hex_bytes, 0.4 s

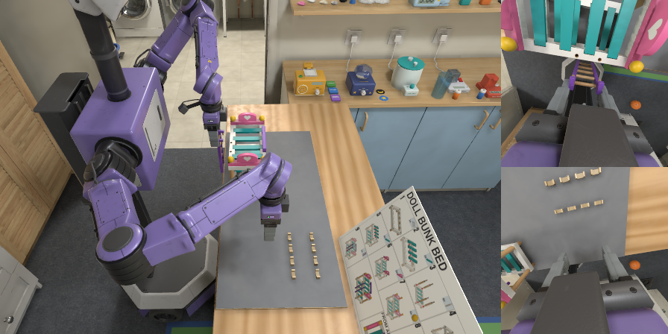R 41 735 482, 0 100 0, 0 0 -100, 65. L -127 716 822, 1 100 0, -1 0 -100, 53. Base. Camera 926, -1 72 69, 100 1 0

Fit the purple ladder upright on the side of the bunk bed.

8008008008008008004F88EA7FB8DA8008008008B3800800800
